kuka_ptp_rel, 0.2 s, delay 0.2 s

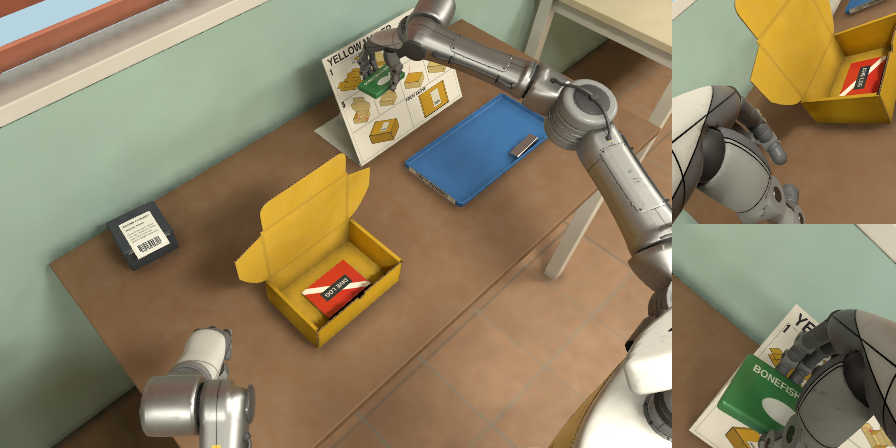R joints 95 51 -77 52 88 -64 19, 872 -351 1054, 0 0 -100, 100 6 0, 52, tips 13 16 134, 25 84 136, 7 84 136, -11 84 131. L joints 40 78 -18 116 96 -65 -4, 608 334 972, 9 -10 -99, -66 73 -14, 10, tips 17 -32 122, 18 -70 124, 7 -47 80, -11 -43 71. Torso joints 587. Base. Camera 187 486 1901, 43 -43 -79, -71 -70 0

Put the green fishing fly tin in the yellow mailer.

R: PTP_REL {A1 -0.34, A2 5.64, A3 0.20, A4 14.48, A5 -3.20, A6 -1.62, A7 10.57}
R: GRIP(37.7)
R: SET_thumb({thumb_x 0.0, thumb_y 1.0, thumb_z 0.4})
L: PTP_REL {A1 0.01, A2 -0.08, A3 -0.05, A4 -0.20, A5 0.03, A6 -0.02, A7 -0.16}
L: GRIP(9.9)
